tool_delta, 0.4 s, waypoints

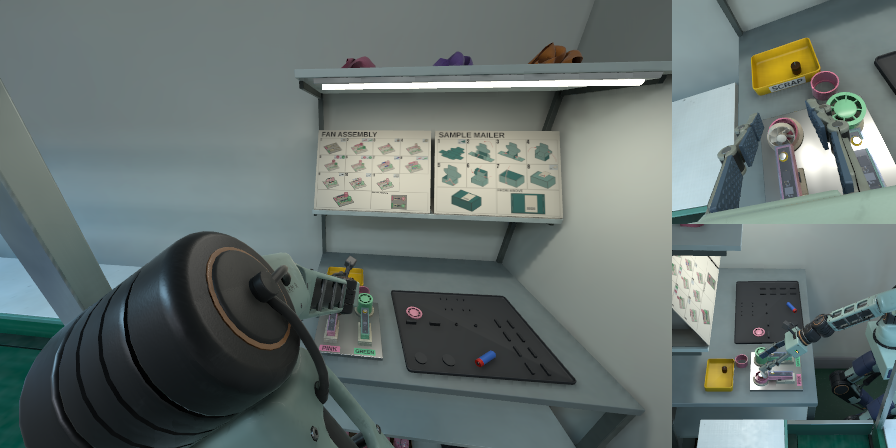R 15 500 571, 3 64 77, 99 6 -9, 62. Camera 605, 0 42 91, 100 0 0

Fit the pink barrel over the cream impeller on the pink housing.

R477487498501513499500
